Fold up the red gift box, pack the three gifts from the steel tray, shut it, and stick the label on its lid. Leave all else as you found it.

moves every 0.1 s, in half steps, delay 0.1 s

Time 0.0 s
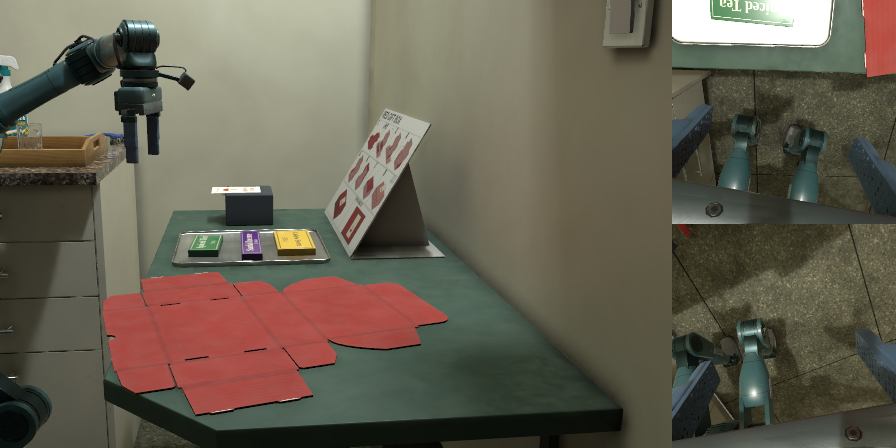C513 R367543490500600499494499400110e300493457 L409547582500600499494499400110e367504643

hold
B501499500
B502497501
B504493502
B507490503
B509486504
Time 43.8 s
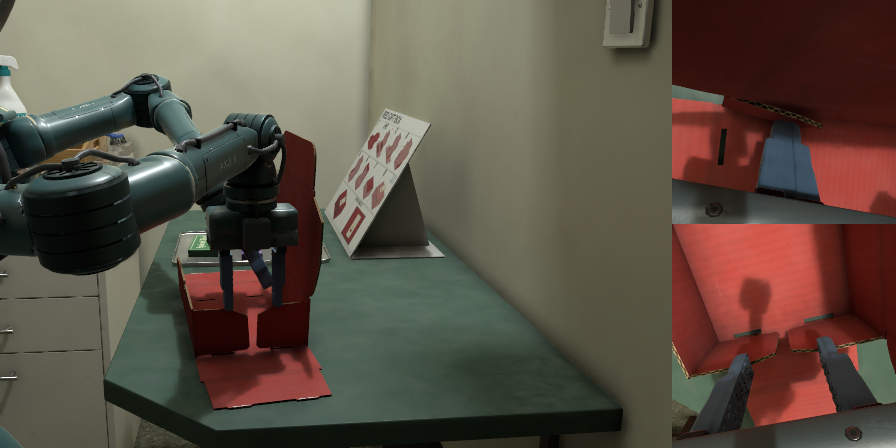C513 R473579470501600500596499528053e445535402 L474588517548587487516476404000e412521588

hold
hold
L503504499
L504504500
hold
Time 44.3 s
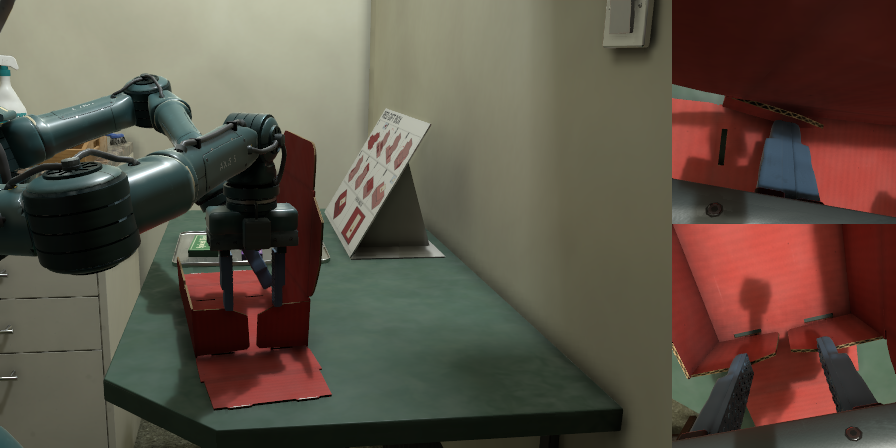C513 R473579470501600500596499528053e445535402 L474588517548587487516476404000e412521588

hold
hold
L453494496496500517500
L404486493491500532500
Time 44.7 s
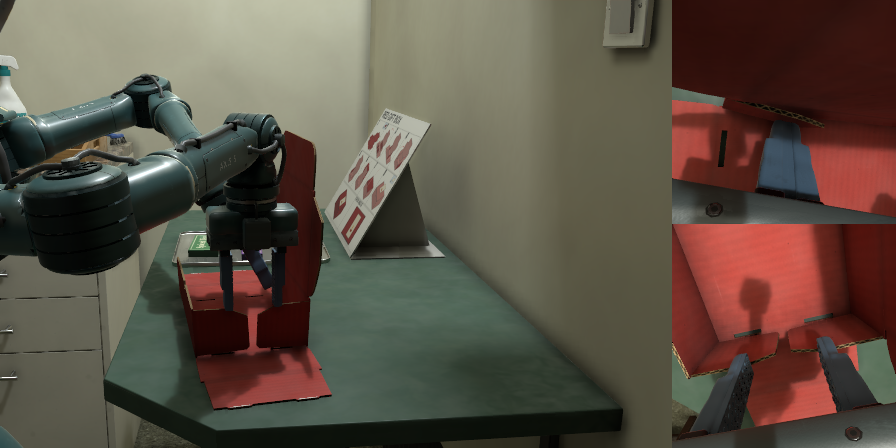C513 R473579470501600500596499528052e445534402 L471588517544588486517476404000e411521588

L389488517489500538500
L399496549489500538500e435504560
L422502580491500532500e419516569
L442504598492502528500e411524568
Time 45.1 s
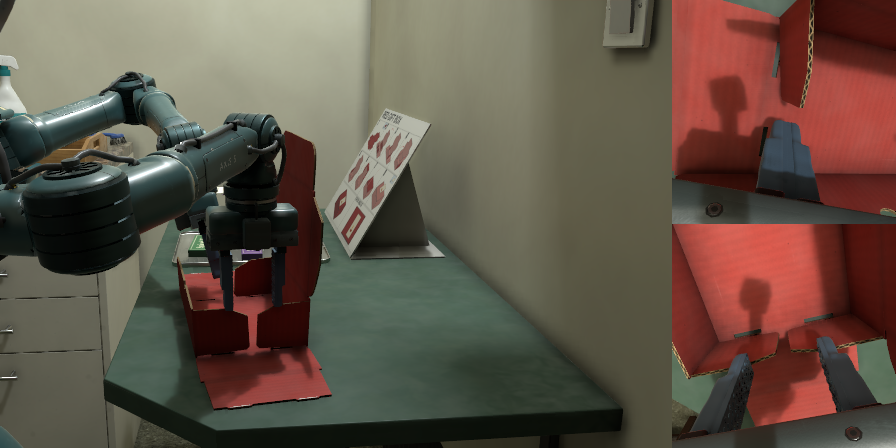C513 R473579470501600500596499528053e445534402 L450586526522595479524474406000e399521600

L454506608494502525500
L457504600493500522500
L448508559497500515500
L439510510500500507500
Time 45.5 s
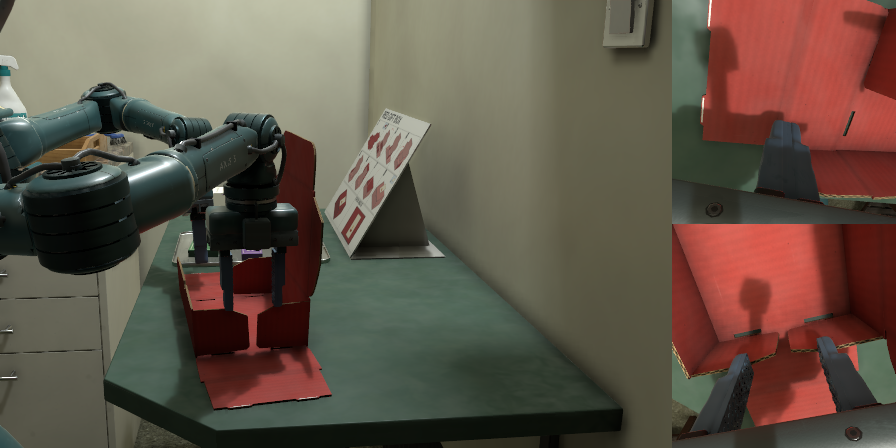C513 R473579470501600500596499528053e445534402 L440586544508596475527473407000e382528610

L438510479
L446508465
L477508452
L508508443e556478476
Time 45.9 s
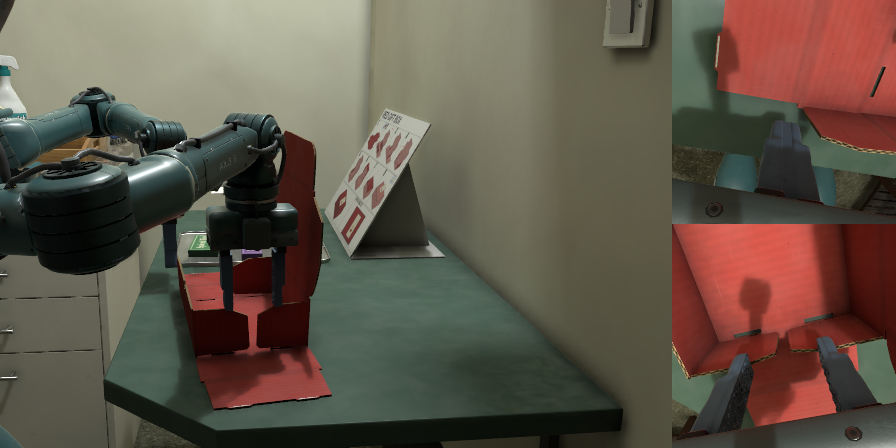C513 R473579470501600500596499528053e445534402 L429588539508597475527474407000e378529612

L540506464e553476477
L558504492
L564506504
L565510495
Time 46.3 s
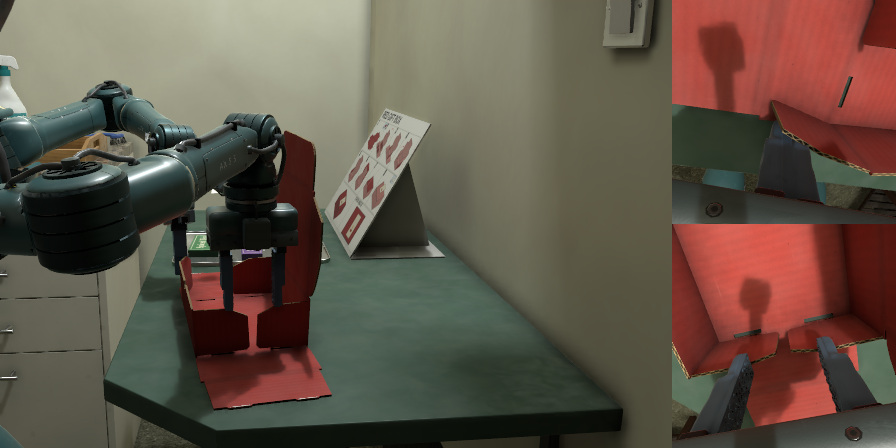C513 R473579471501600500596499528052e445534402 L437589533507597475527474407000e388525607

L565510477
L558510461
L546506451
L530504446
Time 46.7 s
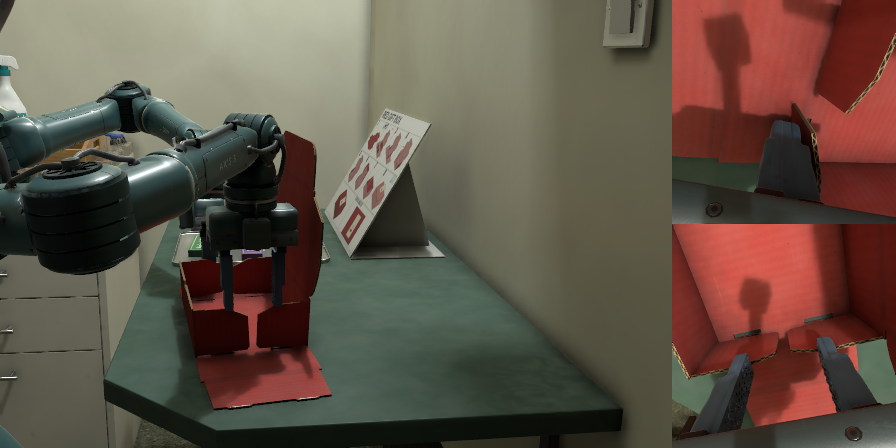C513 R473579471501600500596499528052e445534402 L450590526507597475527474407000e402525598

L515504440e542486461
L500502438
L481500440
L470500447
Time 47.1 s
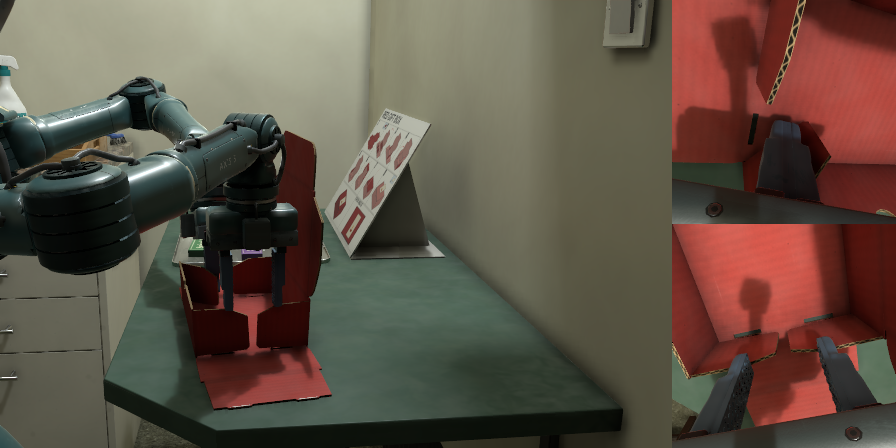C513 R473579471501600500596499528053e445534402 L450590513507597475527474407000e410522591

L477502469
L497498491500500500500
L532474513508500503500
L560448529516500505500
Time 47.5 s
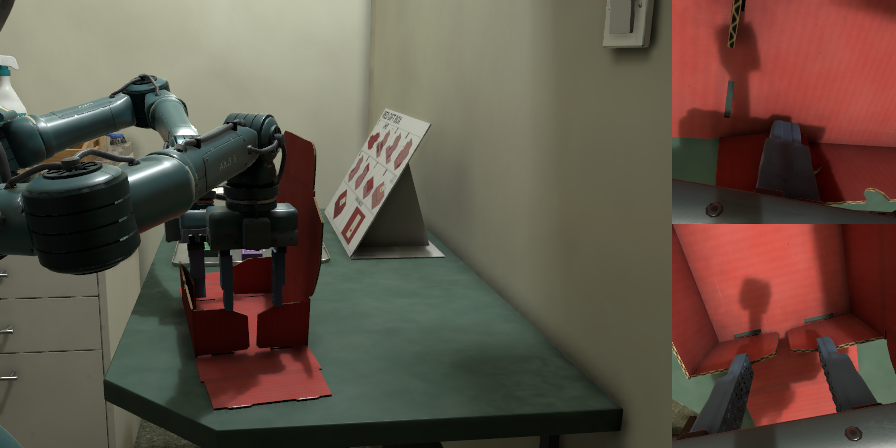C513 R473579471501600500596499528053e445534402 L448590510507597476527475407000e411521589

L554430542514500504500
L527426553e475470513
L503446573494500498500e447490549
L489474591483500496500e424518577
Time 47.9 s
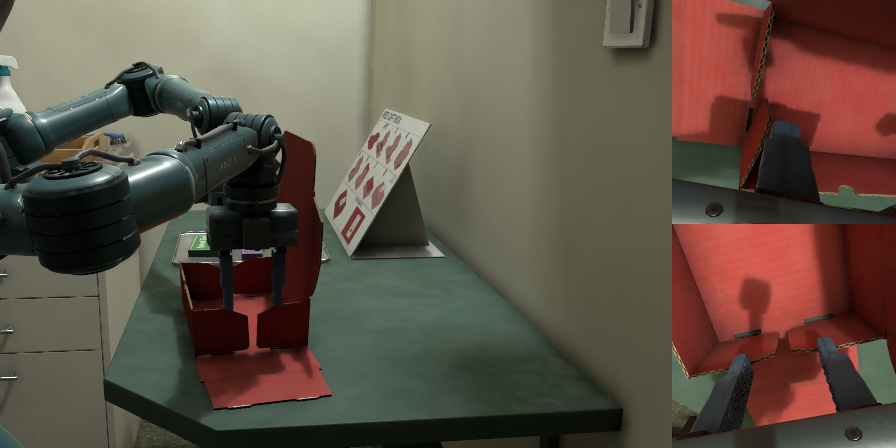C513 R473579471501600501596499528052e445534402 L456574522506598482527481406000e407515591

L481494600477500495500
L478502597475500494500
R500524493 L477512595471500493500
R503524485 L476518592468500491500
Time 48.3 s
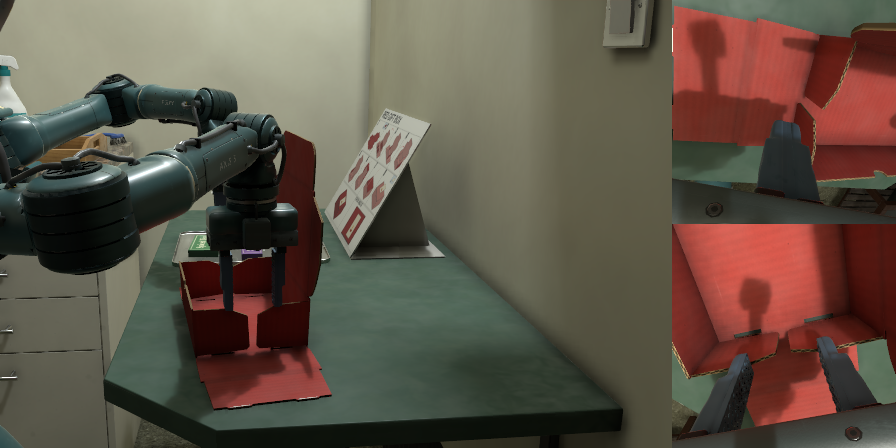C513 R473579470501600501596499528053e445534401 L452574542511593464526462411000e386526608

R504524479 L475524591466500490500
R504524479 L475528586466500490500
R503524481 L481550574474500493500
R505522482 L486568555483500496500
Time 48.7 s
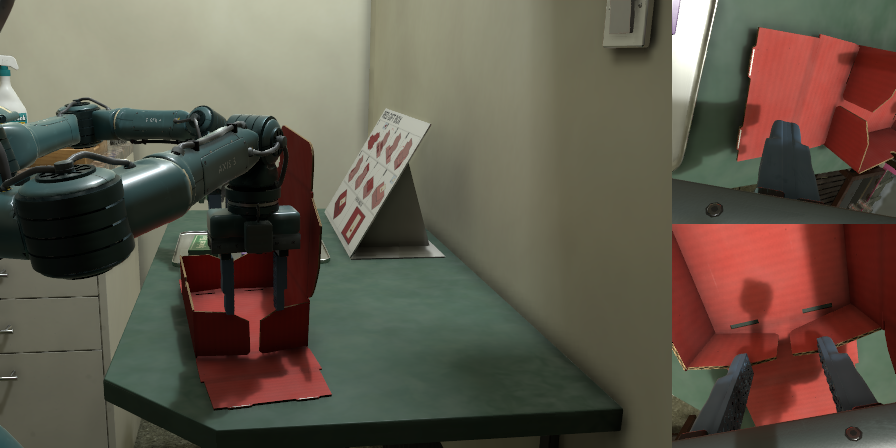C513 R474579467501600500596499528053e444535399 L447579559517582445523442422000e370535614

R501520487 L493552529
L498520511
hold
L500500500500500500500
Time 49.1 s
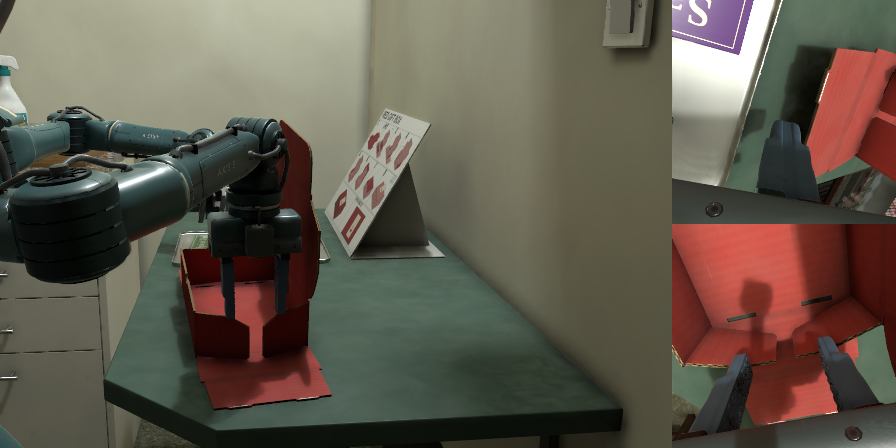C513 R474579466501600500596499528054e443535398 L445587564517579441522438424000e363539615

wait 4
L501500498
hold
hold
L501500498
hold
hold
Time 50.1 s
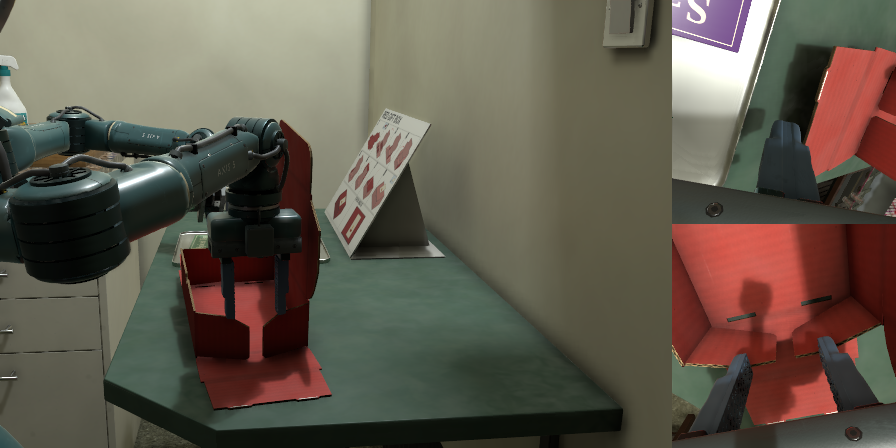C513 R474579466501600500596499528054e443535398 L445587564518579441522438425000e363539615

L505516489
R498516499 L509528475
R495516511 L512524463
R491516525 L513506458500500500514e525490495
